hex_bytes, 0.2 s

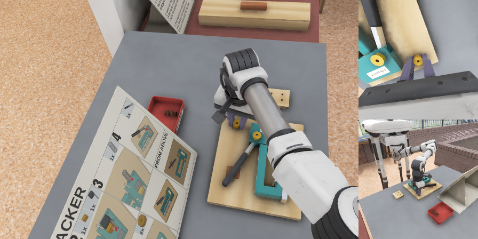R 68 713 453, -1 100 0, -90 -1 43, 20. Base. Camera 741, -11 83 55, 99 13 0

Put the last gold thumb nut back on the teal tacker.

7FF801740800800800FFF800800800
